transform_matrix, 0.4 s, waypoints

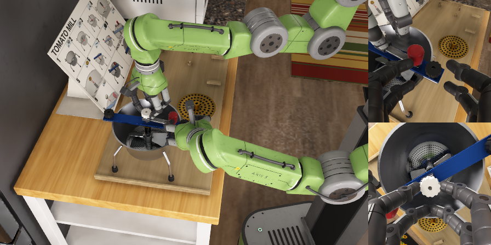R 576 -154 197, 0 0 -100, 64 -77 0, 23, tips 18 -18 146, 18 21 146, -18 7 142, -18 -6 142. L 497 -84 183, 7 -80 -60, -100 -8 0, 45, tips 18 30 146, 18 -30 147, -18 -30 146, -18 30 146. Base. Camera 629 595 1003, -12 -64 -76, -98 19 0
right matrix: 0.769 0.639 -0.001 0.576 0.639 -0.769 -0.004 -0.154 -0.003 0.003 -1.000 0.197; gripper: 0.023; thumb: 0.018 -0.018 0.146; index: 0.018 0.021 0.146; middle: -0.018 0.007 0.142; ring: -0.018 -0.006 0.142
left matrix: 0.050 -0.997 0.067 0.497 -0.599 -0.083 -0.796 -0.084 0.799 0.000 -0.601 0.183; gripper: 0.045; thumb: 0.018 0.030 0.146; index: 0.018 -0.030 0.147; middle: -0.018 -0.030 0.146; ring: -0.018 0.030 0.146
base: 0.000 0.000 0.000

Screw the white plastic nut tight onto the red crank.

right matrix: 0.677 0.736 -0.003 0.578 0.736 -0.677 -0.004 -0.155 -0.005 0.001 -1.000 0.196; gripper: 0.034; thumb: 0.018 -0.025 0.146; index: 0.018 0.027 0.146; middle: -0.018 0.016 0.144; ring: -0.018 -0.015 0.143
left gripper: 0.044; thumb: 0.018 0.031 0.146; middle: -0.018 -0.030 0.147; ring: -0.018 0.030 0.147
